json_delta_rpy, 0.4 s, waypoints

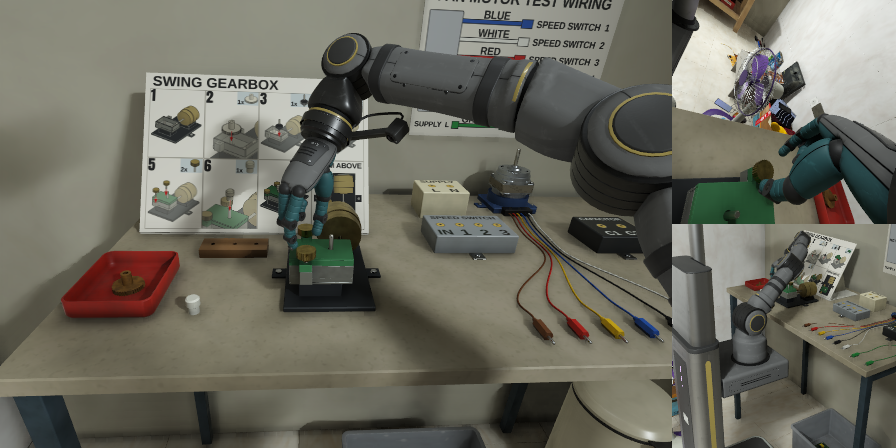R 394 320 964, 0 1 -100, -78 62 0, 21, tips 13 16 104, 13 63 105, 5 37 62. Base. Camera -33 319 1179, 90 -8 -42, -7 -100 4

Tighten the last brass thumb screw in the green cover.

{"arm": {"position": {"x": -0.8, "y": -0.1, "z": -6.4}, "rotation": {"roll": -0.3, "pitch": 0.2, "yaw": 0.3}, "grip": 0.23, "thumb": {"thumb_x": 0.0, "thumb_y": 3.0, "thumb_z": 0.0}, "index": {"index_x": 0.0, "index_y": -3.0, "index_z": 0.0}, "middle": {"middle_x": -0.2, "middle_y": 0.2, "middle_z": -0.6}}, "base": {"forward": 0.3, "left": 0.0, "turn_left": 0.0}}
